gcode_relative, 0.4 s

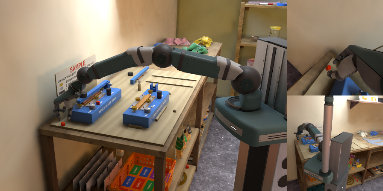R 766 -343 58, 0 0 -100, 89 -45 0, 16, tips 15 25 125, 15 68 125, 6 43 75. Base. Camera 767 1039 701, -25 -89 -37, -96 27 1

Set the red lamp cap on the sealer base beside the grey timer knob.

G91 G1 X5.4 Y-2.6 Z-23.7 A0.0 B0.0 C0.0 S16.6
